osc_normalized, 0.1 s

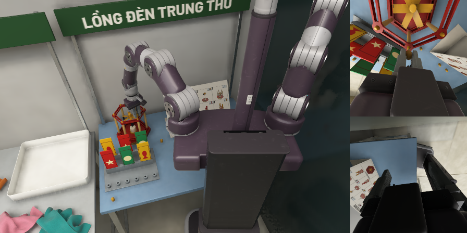R 260 -310 379, 0 0 -100, -93 -38 0, 94. L 403 462 214, 0 -1 -100, 64 -77 0, 16. Base. Camera -590 164 1140, 72 6 -69, 4 -100 -5

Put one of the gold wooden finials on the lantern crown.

[0.000, 0.000, 0.000, 0.000, 0.000, 0.000, -1.00, 0.000, 0.001, -0.007, 0.000, 0.000, 0.000, 0.99, 0.000, 0.000, 0.000]
